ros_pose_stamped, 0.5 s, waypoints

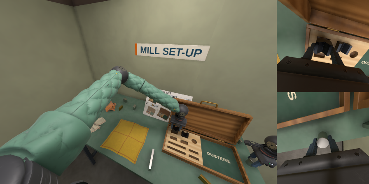R 673 -563 895, 0 0 -100, 100 -5 0, 36. L 719 -75 933, 0 0 -100, -4 -100 0, 50. Base. Head 22 32. Camera 149 27 1610, 78 32 -54, 37 -93 -1
right_pose: {position: {x: 0.6733, y: -0.5630, z: 0.8950}, orientation: {x: 0.724, y: 0.690, z: 0.001, w: 0.000}}
right_gripper: {position: 0.0355}
left_pose: {position: {x: 0.7195, y: -0.0752, z: 0.9333}, orientation: {x: 1.000, y: -0.022, z: 0.002, w: 0.001}}
left_gripper: {position: 0.0501}
base: {forward: 0.0000, left: 0.0000, turn_left: 0.000}
head: {pan: 0.384, tilt: 0.558}

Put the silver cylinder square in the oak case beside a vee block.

right_pose: {position: {x: 0.6732, y: -0.5631, z: 0.8952}, orientation: {x: 0.724, y: 0.689, z: 0.001, w: 0.001}}
right_gripper: {position: 0.0252}
left_pose: {position: {x: 0.7200, y: -0.0748, z: 0.9273}, orientation: {x: 1.000, y: -0.022, z: 0.003, w: 0.001}}
left_gripper: {position: 0.0401}
